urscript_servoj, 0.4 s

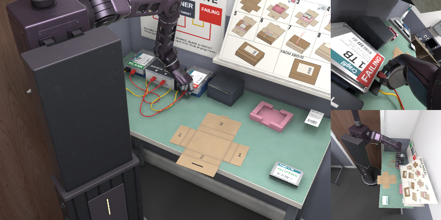R joints 47 73 -124 76 -98 50 -8, 124 -532 43, 0 0 -100, -92 -39 0, 10, tips 12 29 104, 20 52 105, 4 52 105, -9 36 47, -18 35 43. Torso joints 851. Base. Camera -961 296 1138, 62 -42 -66, -57 -82 -1
servoj([0.8199, 1.2810, -2.1646, 1.3226, -1.7176, 0.8755, -0.1328])
rq_move(222)
set_thumb([0.012, 0.029, 0.104])
set_index([0.020, 0.052, 0.105])
set_middle([0.004, 0.052, 0.105])
set_ring([-0.009, 0.036, 0.047])
set_little([-0.018, 0.035, 0.043])
set_torso([0.851])
set_base([0.000, 0.000, 0.0000])

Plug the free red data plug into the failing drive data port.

servoj([0.8105, 1.2685, -2.1491, 1.2586, -1.6520, 0.8784, -0.1935])
rq_move(255)
set_thumb([0.015, 0.052, 0.093])
set_index([0.018, 0.041, 0.101])
set_middle([0.005, 0.040, 0.099])
set_little([-0.018, 0.034, 0.043])
